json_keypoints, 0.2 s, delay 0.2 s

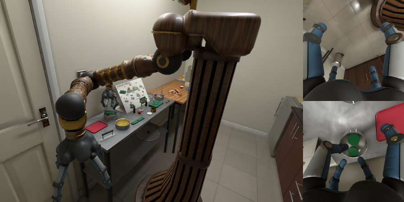R 664 -165 107, 0 0 -100, 97 25 0, 49, tips 0 -34 179, 110 0 178, 0 35 179, -49 0 179. L 289 587 240, 0 0 -100, 0 -100 0, 195, tips 0 110 179, 110 0 179, 0 -110 179, -110 0 179. Base. Camera -58 900 731, 27 -88 -40, -94 -32 6
{"right": {"points": [664.2, -165.7, 227.5, 630.6, -174.0, 107.5, 697.8, -156.7, 107.5], "thumb": [0.0, -34.4, 178.9], "index": [110.1, -0.1, 178.3], "middle": [0.1, 34.6, 178.9], "ring": [-49.2, 0.2, 178.8]}, "left": {"points": [289.4, 587.1, 359.9, 289.2, 479.5, 239.8, 289.2, 694.9, 240.0], "thumb": [0.0, 109.7, 178.8], "index": [109.8, 0.0, 178.8], "middle": [0.0, -109.8, 178.8], "ring": [-109.8, 0.0, 178.8]}, "base": [0.0, 0.0, 0.000]}

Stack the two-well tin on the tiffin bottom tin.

{"right": {"points": [664.4, -165.9, 226.7, 625.8, -175.6, 106.7, 703.0, -155.6, 106.7], "thumb": [0.0, -44.5, 179.0], "index": [82.4, -0.1, 178.9], "middle": [0.1, 44.7, 178.8], "ring": [-52.2, 0.2, 178.8]}, "left": {"points": [289.6, 587.3, 359.8, 289.3, 479.5, 239.8, 289.4, 694.9, 239.7]}, "base": [0.1, 0.0, 0.000]}
